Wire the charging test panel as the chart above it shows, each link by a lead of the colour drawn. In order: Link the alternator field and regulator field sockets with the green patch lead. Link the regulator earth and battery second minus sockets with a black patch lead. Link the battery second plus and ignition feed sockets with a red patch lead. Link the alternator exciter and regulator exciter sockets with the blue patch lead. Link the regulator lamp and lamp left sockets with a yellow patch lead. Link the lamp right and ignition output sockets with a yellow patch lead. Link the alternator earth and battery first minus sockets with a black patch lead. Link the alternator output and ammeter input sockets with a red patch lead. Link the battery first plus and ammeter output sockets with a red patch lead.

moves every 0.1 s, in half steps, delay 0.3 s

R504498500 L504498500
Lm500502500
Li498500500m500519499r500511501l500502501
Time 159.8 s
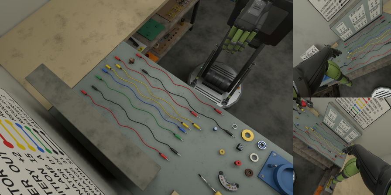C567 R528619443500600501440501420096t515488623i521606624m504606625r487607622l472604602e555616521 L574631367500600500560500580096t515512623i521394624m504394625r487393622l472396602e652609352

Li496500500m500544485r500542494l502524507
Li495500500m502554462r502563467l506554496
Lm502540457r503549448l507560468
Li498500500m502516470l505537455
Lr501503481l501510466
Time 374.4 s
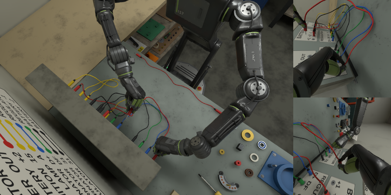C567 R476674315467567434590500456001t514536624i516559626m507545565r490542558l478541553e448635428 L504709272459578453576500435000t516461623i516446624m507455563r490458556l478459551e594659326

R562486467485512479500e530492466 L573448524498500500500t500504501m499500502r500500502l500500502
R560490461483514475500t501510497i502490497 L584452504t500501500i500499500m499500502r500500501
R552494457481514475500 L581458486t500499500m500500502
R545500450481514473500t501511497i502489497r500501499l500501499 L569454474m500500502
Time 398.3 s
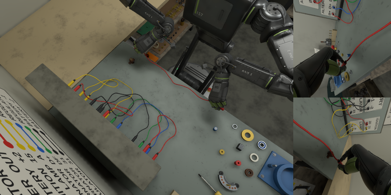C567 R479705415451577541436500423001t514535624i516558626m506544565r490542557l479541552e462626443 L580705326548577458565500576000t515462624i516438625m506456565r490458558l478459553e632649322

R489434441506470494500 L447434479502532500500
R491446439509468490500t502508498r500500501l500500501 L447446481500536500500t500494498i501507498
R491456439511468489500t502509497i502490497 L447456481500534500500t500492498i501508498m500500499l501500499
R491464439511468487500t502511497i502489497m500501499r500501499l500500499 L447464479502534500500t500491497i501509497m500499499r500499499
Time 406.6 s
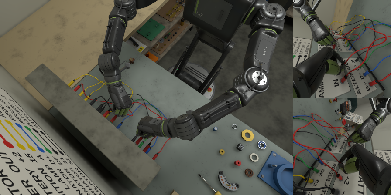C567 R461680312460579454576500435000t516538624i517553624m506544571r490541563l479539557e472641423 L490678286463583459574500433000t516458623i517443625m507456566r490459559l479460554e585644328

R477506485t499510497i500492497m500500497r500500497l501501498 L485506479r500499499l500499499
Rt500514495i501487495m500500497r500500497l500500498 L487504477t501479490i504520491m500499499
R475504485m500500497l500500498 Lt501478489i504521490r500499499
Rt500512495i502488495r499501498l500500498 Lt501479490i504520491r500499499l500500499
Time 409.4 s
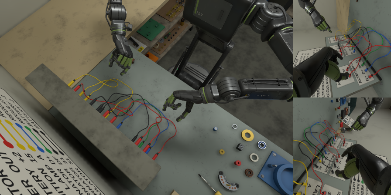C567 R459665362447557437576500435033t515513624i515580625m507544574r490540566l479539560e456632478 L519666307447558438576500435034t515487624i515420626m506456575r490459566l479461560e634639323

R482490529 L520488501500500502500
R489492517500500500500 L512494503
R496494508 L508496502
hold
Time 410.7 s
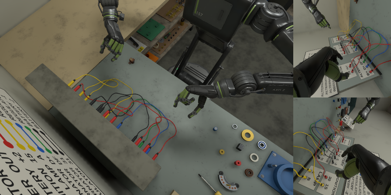C567 R451661374445553435576500435033t515513624i515580625m507544574r490540566l479539560e459636494 L528661308445553436576501435034t515487624i515420626m506456575r490459566l479461560e646640326

hold
hold
hold
hold
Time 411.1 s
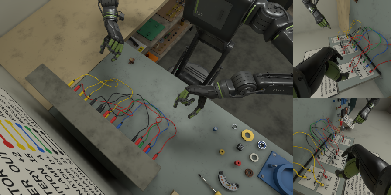C567 R450661374445553435576500435033t515513624i515580625m507544574r490540566l479539560e459636494 L528662308445553436576501435034t515487624i515420626m506456575r490459566l479461560e646640326

hold
hold
hold
hold
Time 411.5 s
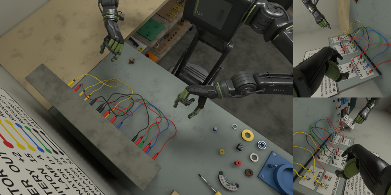C567 R450661374445553435576500435033t515513624i515580625m507544574r490540566l479539560e459636494 L528662308445553436576501435034t515487624i515420626m506456575r490459566l479461560e646640326

hold
hold
hold
hold
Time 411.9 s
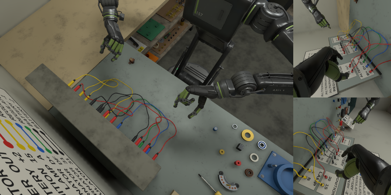C567 R450661374445553435576500435033t515513624i515580625m507544574r490540566l479539560e459636494 L528662308445553436576501435034t515487624i515420626m506456575r490459566l479461560e646640326

done
